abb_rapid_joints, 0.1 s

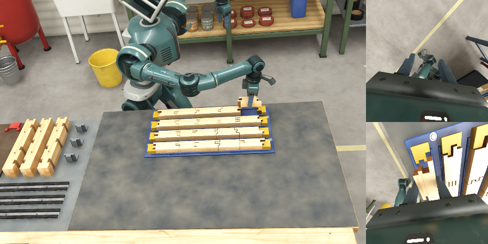R joints 88 12 -85 58 -90 100 25, 554 -82 86, -13 -5 -99, 36 -93 0, 43. L joints 93 115 -76 132 -80 103 70, 220 448 151, 1 0 -100, 79 -61 1, 59. Torso joints 363. Base. Camera 1028 -1459 1332, -39 62 -68, 90 43 -12
T_ROB_R: MoveAbsJ [88.2,11.9,-85.4,58.0,-90.4,99.7,25.3], vmax, fine, tool0;
T_ROB_R: g_MoveTo 43.2;
T_ROB_L: MoveAbsJ [93.5,115.4,-76.3,132.0,-79.7,102.8,70.0], vmax, fine, tool0;
T_ROB_L: g_MoveTo 59.2;
Set_torso [362.8];
Set_base [0.0,0.0,0.0];

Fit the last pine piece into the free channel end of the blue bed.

T_ROB_R: MoveAbsJ [86.8,11.8,-86.0,58.0,-91.3,98.0,24.7], vmax, fine, tool0;
T_ROB_R: g_MoveTo 33.7;
T_ROB_L: MoveAbsJ [93.3,115.6,-76.4,132.1,-80.0,102.7,69.8], vmax, fine, tool0;
Set_base [0.1,0.2,0.0];
